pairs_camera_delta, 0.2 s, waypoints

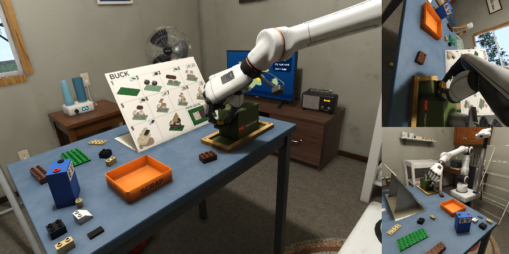R 100 -27 849, 4 61 79, -99 10 -3, 9, tips 22 45 176, 22 88 178, 9 64 89, -14 61 79, -31 60 72. Base. Camera 398, -9 -92 -37

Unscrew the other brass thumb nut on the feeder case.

position x=+0 y=-1 z=+0 rotation rx=+0.0 ry=+0.3 rz=+0.1 grip=-9 thumb thumb_x=-2 thumb_y=+6 thumb_z=-2 index index_x=+0 index_y=-8 index_z=-2 middle middle_x=+0 middle_y=+0 middle_z=+0 ring ring_x=+0 ring_y=+0 ring_z=+0 little little_x=+1 little_y=+0 little_z=+0 | base forward=+0 left=+0 turn_left=+0.0
